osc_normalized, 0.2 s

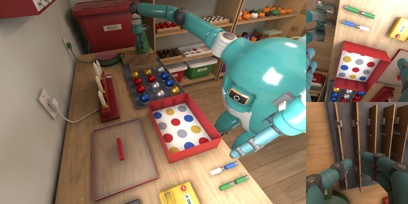R 452 -639 117, 0 18 -98, -1 98 18, 13, tips 0 -16 145, 12 14 146, -12 14 146. L 368 254 221, 8 -24 -97, 97 25 2, 126, tips 0 75 145, 12 -74 147, -12 -74 147. Base. Camera 654 364 534, -20 -70 -69, -95 30 -4

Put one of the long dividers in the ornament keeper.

[0.016, -0.120, -0.154, 0.000, 0.000, 0.000, 0.78, 0.000, 0.000, 0.000, 0.000, 0.000, 0.000, 0.000, 0.000, 0.000, 0.011, -0.013, 0.000, -0.020, 0.009, 0.089, -1.00, 0.000, 0.000, 0.000, 0.000, 0.000, 0.000, 0.000, 0.000, 0.000, 0.000, 0.000, 0.000]
